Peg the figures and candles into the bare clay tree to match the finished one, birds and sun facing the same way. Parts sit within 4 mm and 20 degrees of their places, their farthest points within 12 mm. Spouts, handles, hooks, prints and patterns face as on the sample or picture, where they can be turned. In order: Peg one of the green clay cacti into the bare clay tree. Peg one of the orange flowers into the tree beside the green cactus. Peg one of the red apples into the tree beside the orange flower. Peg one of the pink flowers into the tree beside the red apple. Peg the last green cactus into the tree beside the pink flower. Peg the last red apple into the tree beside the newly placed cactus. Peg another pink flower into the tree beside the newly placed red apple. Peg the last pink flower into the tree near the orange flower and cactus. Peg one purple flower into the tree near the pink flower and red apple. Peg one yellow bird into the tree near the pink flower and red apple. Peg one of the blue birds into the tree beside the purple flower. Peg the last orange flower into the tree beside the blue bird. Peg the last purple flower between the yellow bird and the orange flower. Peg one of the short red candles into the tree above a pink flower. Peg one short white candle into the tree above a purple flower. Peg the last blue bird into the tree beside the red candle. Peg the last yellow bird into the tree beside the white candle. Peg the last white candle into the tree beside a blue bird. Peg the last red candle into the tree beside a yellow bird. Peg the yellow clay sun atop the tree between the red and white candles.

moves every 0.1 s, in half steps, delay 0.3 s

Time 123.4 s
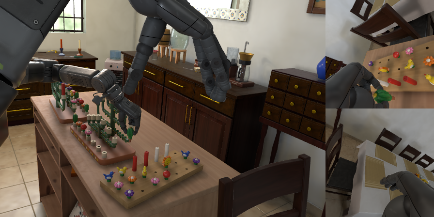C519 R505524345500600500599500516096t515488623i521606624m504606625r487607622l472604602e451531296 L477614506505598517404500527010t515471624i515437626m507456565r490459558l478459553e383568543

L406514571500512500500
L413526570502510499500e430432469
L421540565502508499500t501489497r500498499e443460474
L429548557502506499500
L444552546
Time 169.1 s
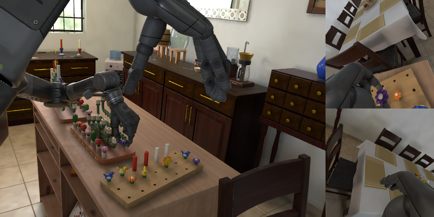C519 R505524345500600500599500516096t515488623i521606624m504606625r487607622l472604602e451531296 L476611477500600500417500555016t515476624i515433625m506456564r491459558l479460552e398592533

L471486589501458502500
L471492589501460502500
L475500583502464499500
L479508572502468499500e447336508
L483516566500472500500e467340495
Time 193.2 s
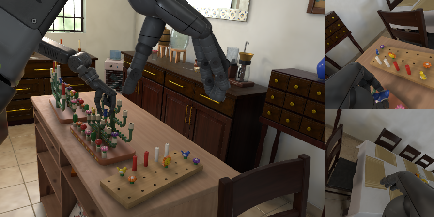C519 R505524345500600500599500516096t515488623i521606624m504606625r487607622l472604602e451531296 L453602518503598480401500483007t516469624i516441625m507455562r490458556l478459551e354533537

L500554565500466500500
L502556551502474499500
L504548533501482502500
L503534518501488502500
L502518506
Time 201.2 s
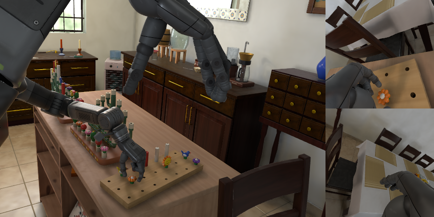C519 R505524345500600500599500516096t515488623i521606624m504606625r487607622l472604602e451531296 L486644472500600500409500541027t515482624i515424626m506457574r490460566l479461559e400601527

L498500501t500497500i500505500
Lt500497500i500506500
L498496501t499500500i500503500
L498484501t500497500i500504499
L498468501t501492498i501508497m500500497r500499498l500500498
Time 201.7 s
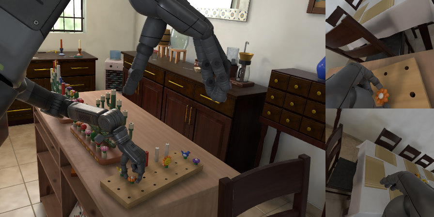C519 R505524345500600500599500516096t515488623i521606624m504606625r487607622l472604602e451531296 L486645472500600500409500541018t515477624i515431626m506457574r490460566l479461559e400601527

L496454502500498500500t501488498i501511497r500500497l501500497
L494446507500496500500t501488497m500500497
L485434522500492500500m500500497r500500497l501499497
L473426538500488500500m500500497r500500497
L461422556500482500500i502511497m500500497l500500498
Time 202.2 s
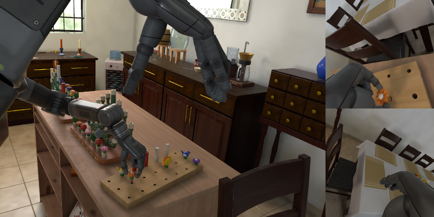C519 R505524345500600500599500516096t515488623i521606624m504606625r487607622l472604602e451531296 L486639472500600500408500540016t515476624i515433625m506457572r490460564l479461557e401600528

L453422568500478500500m500500497r500500497l500500498
L447424575500474500500
L445428580500470500500m500500497r500499497l500499498
L444436583500468500500
L445442585500466500500
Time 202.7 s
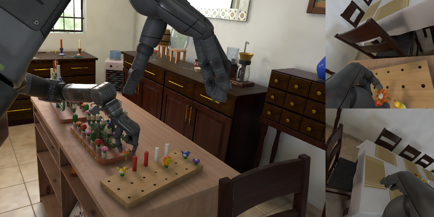C519 R505524345500600500599500516096t515488623i521606624m504606625r487607622l472604602e451531296 L478621484500600500404500527016t515476624i516433625m507456567r490460560l479460554e394589535

L445448589501466502500m500499498r500499498l500499499
L444454592501466502500
L443458594500466500500e410332482
L443462594500466500500m500499499r499498499
L444464598500466500500
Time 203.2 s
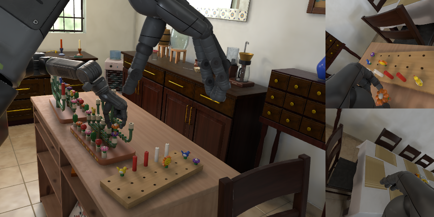C519 R505524345500600500599500516096t515488623i521606624m504606625r487607622l472604602e451531296 L464607505500600500400500500016t515476624i516433625m507456564r490459557l478459552e373564543

L446474602501468502500
L451484604501472502500
L459498601500476500500
L469518594500478500500
L478536586500480500500
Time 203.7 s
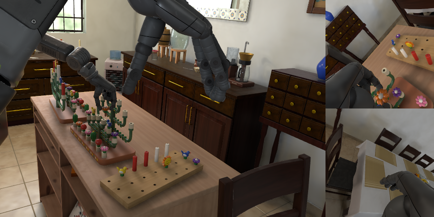C519 R505524345500600500599500516096t515488623i521606624m504606625r487607622l472604602e451531296 L451599529500600500404500472017t515476624i516433625m506455563r490457556l478458551e354530536

L491548569501486502500
L498550551501490502500
L503544532
L503534516502496499500
L502516504
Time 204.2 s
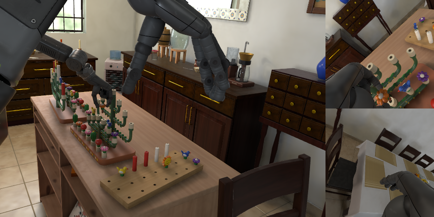C519 R505524345500600500599500516096t515488623i521606624m504606625r487607622l472604602e451531296 L445606549500600499410500457017t515476624i516433625m506455563r489457556l478458551e350526533

L500504500
hold
hold
hold
hold
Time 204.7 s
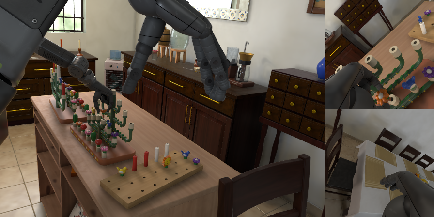C519 R505524345500600500599500516096t515488623i521606624m504606625r487607622l472604602e451531296 L445612553500600500411500455017t515476624i516433625m506455563r489457556l478458551e353530535

hold
L503498497
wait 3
L501500497
L502502499
L502506499503498501500
L502510499
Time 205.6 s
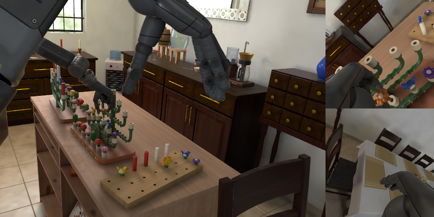C519 R505524345500600500599500516096t515488623i521606624m504606625r487607622l472604602e451531296 L445612553500600500411500455017t515476624i516433625m506455563r489457556l478458551e353530536

L501510497
L499510498
L499510498
L499510498
L502510499
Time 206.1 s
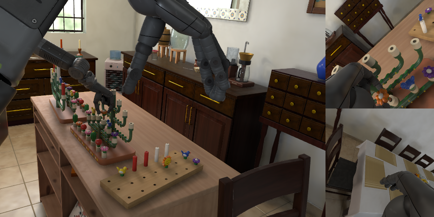C519 R505524345500600500599500516096t515488623i521606624m504606625r487607622l472604602e451531296 L445614553500600501411500454017t515476624i516433625m506455563r489457556l478458551e353531536

L502510499
L501510497
L499510498
L499508498
L500506500
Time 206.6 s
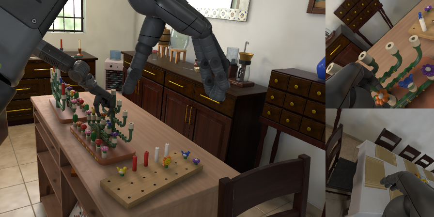C519 R505524345500600500599500516096t515488623i521606624m504606625r487607622l472604602e451531296 L445617553500600501411500454017t515476624i516433625m506455563r489457556l478458551e354533537

hold
L502498499
hold
hold
hold
hold
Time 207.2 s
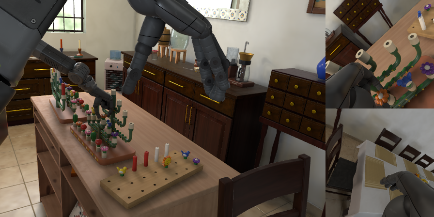C519 R505524345500600500599500516096t515488623i521606624m504606625r487607622l472604602e451531296 L445619553500600501411501454017t515476624i516433625m506455563r489457556l478458551e354534537

hold
Lt502489498i501510498
L499498498t501495499i500505499
Lt500501500i500500499
Li500499500
L502496499t500502500i501499500
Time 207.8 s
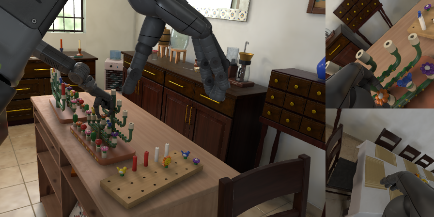C519 R505524345500600500599500516096t515488623i521606624m504606625r487607622l472604602e451531296 L445619553500600501411500454017t516476624i516433625m506455563r489457556l478458551e355534537

Lt500502500i501498500
L500494500t499503500i500497500
L499484498t500503500i500496500m500500501
L501468497i499496500m500501505r500501502l500501504
L500458489t500501500m500501506r500502506l500501503
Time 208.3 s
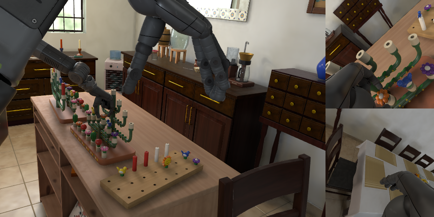C519 R505524345500600500599500516096t515488623i521606624m504606625r487607622l472604602e451531296 L445618553500600501411500454021t516478624i516431625m506455563r489457556l478458551e354533537

L498454479500502500500t500501500i500497500m500500506r500501504l501502506
L497448462i500498500m500500506r500502506
L499440446500504500500t500501500m500501505r500501505l500500503
L504432429501508502500m500501504l500500502
L513430418501514502500
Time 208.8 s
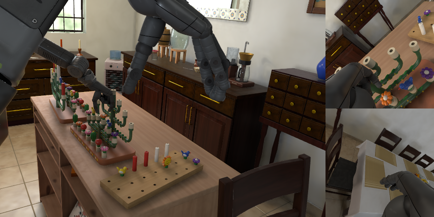C519 R505524345500600500599500516096t515488623i521606624m504606625r487607622l472604602e451531296 L445610550500600501411501454026t515481624i515425625m506455569r490458561l478460556e352530535

L527434416501516502500r500500501
L542444421503518501500l501500501
L561462430503520501500
L573478442503520501500
L566492461501516502500
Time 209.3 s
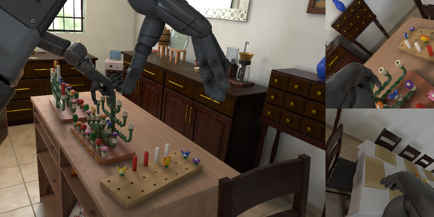C519 R505524345500600500599500516096t515488623i521606624m504606625r487607622l472604602e451531296 L448594533499600503407500463026t515482624i515424625m506456574r490460565l478461559e350525532

L551500478503512501500
L538502488502508499500
L534504492502506499500e562654517
L535504489502506499500e571676504
L541504484502510499500e585648490
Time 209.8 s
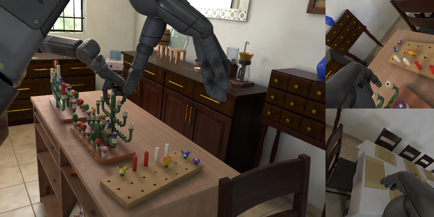C519 R505524345500600500599500516096t515488623i521606624m504606625r487607622l472604602e451531296 L462591522498600505403500476026t515482624i515424625m506456574r490460566l479461559e364541541

L564510481507514501500e599612477
L591520478510520502500e617590467
L610528477512524502500
L611532480513522501500
L600530485513520499500
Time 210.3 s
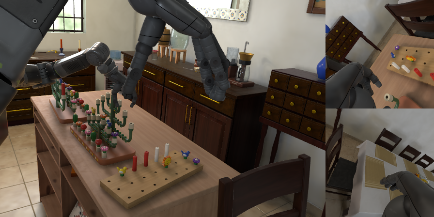C519 R505524345500600500599500516096t515488623i521606624m504606625r487607622l472604602e451531296 L474593519499600508401500484026t515482624i515424625m506456574r490460566l479461559e382575542

L588528488513516499500
L579526492512514497500
L577528491512512497500
L583534490514512496500
L591544489516512497500
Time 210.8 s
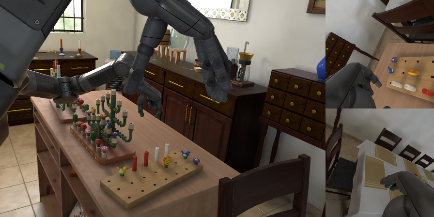C519 R505524345500600500599500516096t515488623i521606624m504606625r487607622l472604602e451531296 L499601516499598518400499501026t515482624i515424625m506456574r490460566l479461559e407587532

L597552488516512497500
L600556489516512497500
L598558490515510495500
L595562492515508494500
L588566492511504495500
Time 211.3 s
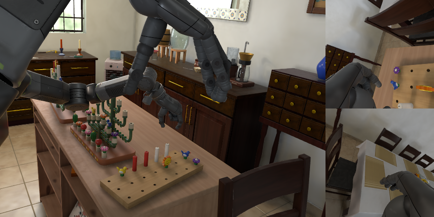C519 R505524345500600500599500516096t515488623i521606624m504606625r487607622l472604602e450531296 L521611513502596529401499511026t515482624i515424625m506456574r490460566l479461559e423589522

L583566495507500497500
L566564497
L549558498503498497500
L527550502
L512538503
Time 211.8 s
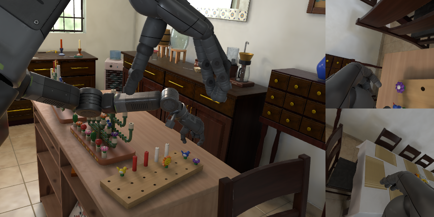C519 R505524345500600500599500516096t515488623i521606624m504606625r487607622l472604602e450531296 L544626511505593538401499516026t515482624i515424625m506456574r490460566l479461559e439588505

L502522506
hold
hold
hold
hold
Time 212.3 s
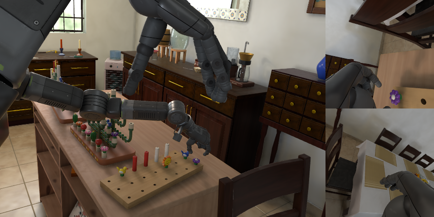C519 R505524345500600500599500516096t515488623i521606624m504606625r487607622l472604602e450531296 L550636511506592539401500515026t515482624i515424625m506456574r490460566l479461559e446587496

hold
L496498502
L495498504
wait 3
L496510500
L493524499
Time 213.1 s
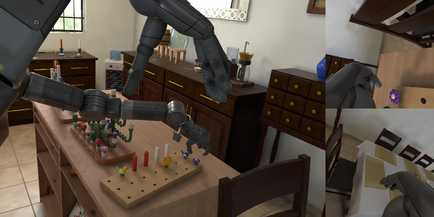C519 R505524345500600500599500516096t515488623i521606624m504606625r487607622l472604602e450531296 L550636512506592539401500515026t515482624i515424625m506456574r490460566l479461559e445587496

L493536499
L496534500
L498528501
L498518501t500498500i500502500
L498508501t500496500i500504500
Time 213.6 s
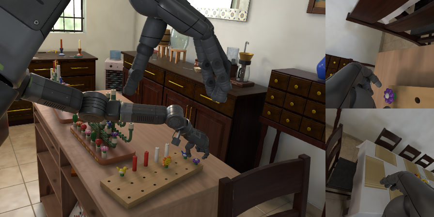C519 R505524345500600500599500516096t515488623i521606624m504606625r487607622l472604602e450531296 L549641511506592539401500515026t515482624i515424625m506456574r490460566l479461559e445589495

hold
L498500501t500496500i500504500
Li500504500
Lt500497500
L497494499t499497500i499504500
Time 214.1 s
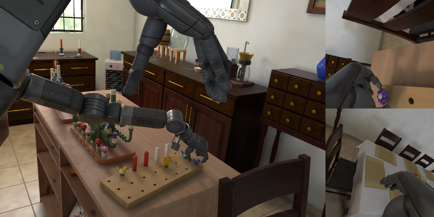C519 R505524345500600500599500516096t515488623i521606624m504606625r487607622l472604602e450531296 L549645511506592539401500515021t515478624i515428625m507456574r490460566l479461559e446589493

L496482500i499504500
L496468502t500498500i500503500
L493454503t501494499i501506499m500500498r500500498l500500498
L486446504t501491498i502509498m500500497r500500497
L468444507m500500497l501500497
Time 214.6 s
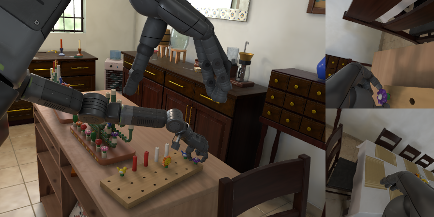C519 R505524345500600500599500516096t515488623i521606624m504606625r487607622l472604602e450531296 L549644511506592539401500515018t515476624i515431626m507456574r490460566l479461559e445589494

L448440511t501489498i501511497m500500497r500500497e454510566
L425440517498500501500t501489498i501512497m500500497r500500497l501499498
L409438522498498501500t501488498m500500497l500500498
L397440525498496501500m500500497r500500497l500500498
L395440524498496501500m500500497l500500498
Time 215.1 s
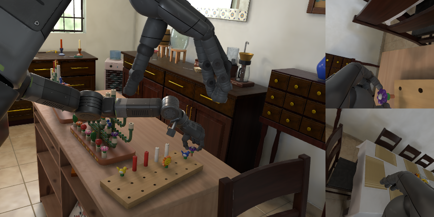C519 R505524345499600500599501516096t515488623i521606624m504606625r487607622l472604602e450531296 L543631513506592539401500515016t515475624i515432625m507456570r490460562l479460556e440590503

L395444524496494502500
L395448524496494502500m500500497r500499498l500499498
L391450525498492501500
L392452527499492503500
L389454530499492503500m500499498r500499498l500499499
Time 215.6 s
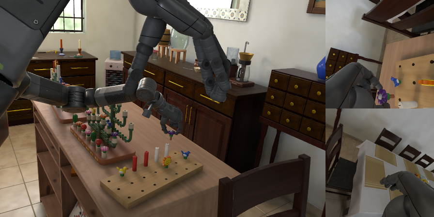C519 R505524345500600500599500516096t515488623i521606624m504606625r487607622l472604602e450531296 L518616518505592538401501512016t515475625i515433625m507456566r490460559l478460553e421592521

L392460533498492501500
L390464537498490501500e398444551
L388466539498490501500r500498499l500500499
L387468542499490503500
L392470542498490501500
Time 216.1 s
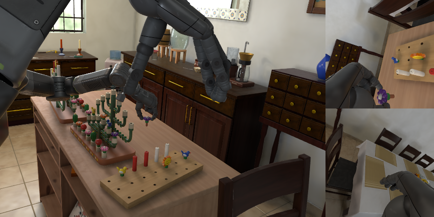C519 R505524345500600500599500516096t515488623i521606624m504606625r487607622l472604602e451531296 L492606525503593538400501506016t515475625i515433625m507455563r490458556l478458551e400586535

L399472539501492502500
L408476535501494502500e393304490
L408482540501494502500e404318465
L401486549500492500500
L402494560500492500500
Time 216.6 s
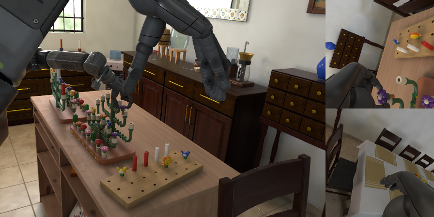C519 R505524345500600500599500516096t515488623i521606624m504606625r487607622l472604602e451531296 L466599535500592538400500499016t515475625i515433625m507455562r490457556l478458551e371559544

L409506566500492500500
L428524570
L445540574
L465550570501498502500
L480554561
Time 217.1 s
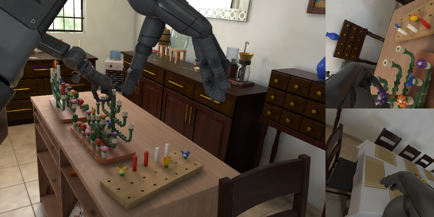C519 R505524345500600500599500516096t515488623i521606624m504606625r487607622l472604602e450531296 L443598548498592538400501493016t515475625i515433625m507455562r490457556l478458551e350524532

L493546544
L498536527
L499520513
L502508504
hold
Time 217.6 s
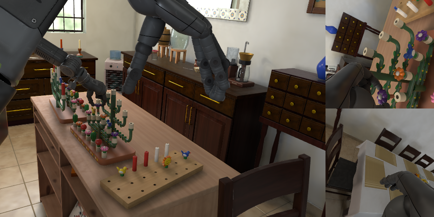C519 R505524345500600500599500516096t515488623i521606624m504606625r487607622l472604602e450531296 L436610563497592538400500491016t515475625i515433625m507455562r490457556l478458551e348524532

hold
L501498497
hold
L503502497
L505504496
L505508496
L503510497
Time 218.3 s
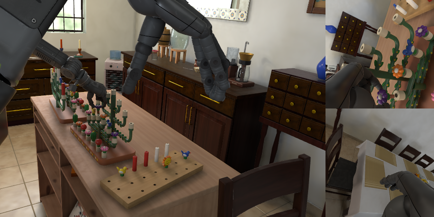C519 R505524345500600500599500516096t515488623i521606624m504606625r487607622l472604602e450531296 L436612564497592538400500491016t515475625i515433625m507455562r490457556l478458551e349526533

L501510497
L500510500
L500510500
L500510500
L501510497
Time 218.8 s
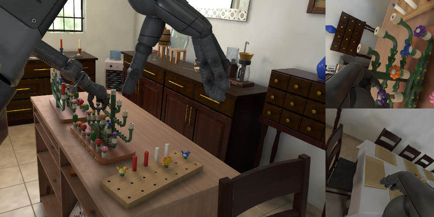C519 R505524345500600500599500516096t515488623i521606624m504606625r487607622l472604602e450531296 L437615564497592538400500491016t515475625i515433625m507455562r490457556l478458551e349528534

L501508497
L501510497
L500508500
hold
L501502497
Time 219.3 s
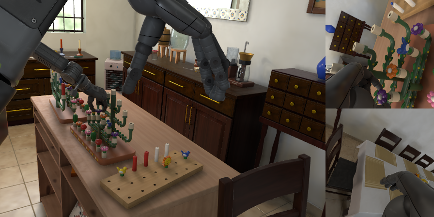C519 R505524345500600500599500516096t515488623i521606624m504606625r487607622l472604602e450531296 L437618564497592538400500492016t515475625i515433625m507455562r490457556l478458551e350530535

hold
hold
L502498499
L500498500
hold
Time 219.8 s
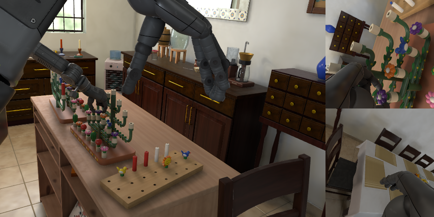C519 R505524345500600500599500516096t515488623i521606624m504606625r487607622l472604602e450531296 L437619564497592539400500491016t515475624i515433625m507455562r490457556l478458551e350531535

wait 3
Lt501489498i502510498
Lt501495499i501505499
Lt500501500i499500500
L502498499i500499500
Lt500502500i500498500
L502494499t500502500i500498500
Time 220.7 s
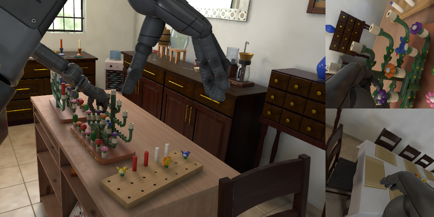C519 R505524345500600500599500516096t515488623i521606624m504606625r487607622l472604602e450531296 L437618564497592538400500491016t515475625i515432625m507455562r490457556l478458551e350531535

L499482498t500504500i500496500
L499468498t500505500i500495500m500501505r500502504l501501504
L501462491t500503500m500501506l500501503
L501460482t500495500i500504500m499501511r500503510l501502508
L505456465t501494499i501504499
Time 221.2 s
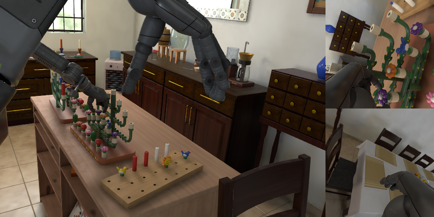C519 R505524345500600500599500516096t515488623i521606624m504606625r487607622l472604602e450531296 L437617564497592538400500491021t515478625i515429626m507455562r490457556l478458551e350530535

L509450450497498499500t501491499i501508499m500500503r500500504l501501503
L523452433493496499500t500497500i500503500m500499502r500500502l500500502
L537462425491492499500t500498500i500503500m500500501r500499500l500500501
L557478415488492498500t500501500i499499500r500500501
L569494413487490499500t500498500i500502500
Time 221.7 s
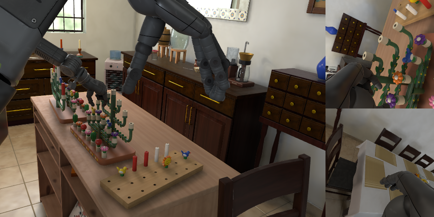C519 R505524345500600500599500516096t515488623i521606624m504606625r487607622l472604602e451531296 L438607558497592538400500491017t515475624i516430625m506457573r490460565l479461559e347524531

L581508415484488498500t500494499i500506499m500500498r500500498l500500498
L585518420483486496500t500499500i499500500m500499500r499500500l501500500
L588524421482486495500t500502500
L586526426481486495500t500504501m500500501r500500501l500500501
L586530428481486495500
